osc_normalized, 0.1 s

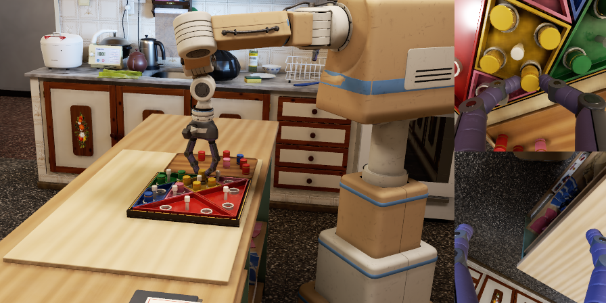R 400 -89 1172, 0 0 -100, 0 100 0, 126, tips 0 -74 146, 0 74 147. L 221 478 902, 0 0 -100, 84 55 0, 16, tips 0 16 146, 0 -17 146. Base. Camera -1087 1093 1430, 84 -45 -31, -46 -89 3

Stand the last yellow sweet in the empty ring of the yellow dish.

[0.000, 0.000, 0.000, 0.000, 0.000, 0.000, -1.00, 0.000, 0.000, 0.000, 0.000, 0.000, 0.000, 0.000, 0.000, -0.017, -0.001, -0.005, 0.000, 0.97, 0.000, 0.000, 0.000, 0.000, 0.000, 0.000, 0.000, 0.000, 0.000]
